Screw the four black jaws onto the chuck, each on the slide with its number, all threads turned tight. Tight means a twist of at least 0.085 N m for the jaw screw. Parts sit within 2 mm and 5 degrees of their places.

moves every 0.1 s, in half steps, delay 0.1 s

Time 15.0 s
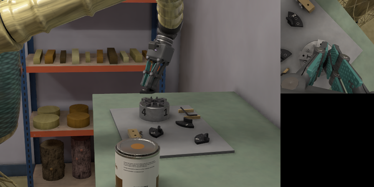C517 R508596604469590470431500572010e509498511

R498502500
hold
hold
hold
R500498500
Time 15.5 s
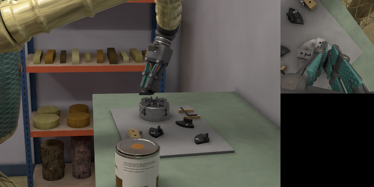C517 R507598605470590469428500569010e509499512

R500500500
R502506500
R502510502502500502500
R502510502
R502508500
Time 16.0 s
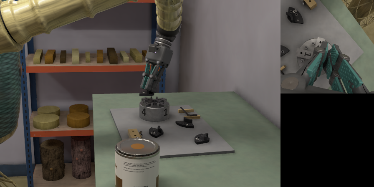C517 R507599605470590470428499569010e509500512

R500508500
R498510502
R498510502
R500510500
R500510500
